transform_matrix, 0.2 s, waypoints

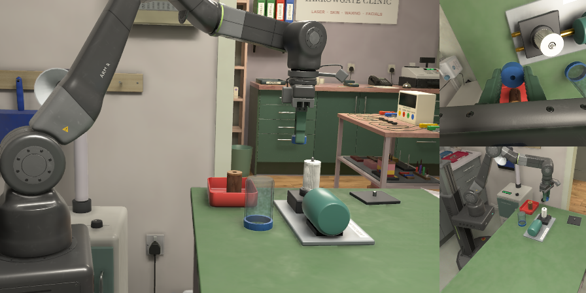R 646 21 161, 0 0 -100, -37 -93 0, 31. Camera 136 -1023 352, 28 94 -19, 96 -28 3
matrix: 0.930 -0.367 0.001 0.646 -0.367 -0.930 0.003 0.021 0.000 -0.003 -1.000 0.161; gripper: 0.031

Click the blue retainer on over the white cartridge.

matrix: 0.892 -0.451 0.000 0.647 -0.451 -0.892 -0.002 -0.028 0.000 0.002 -1.000 0.162; gripper: 0.000
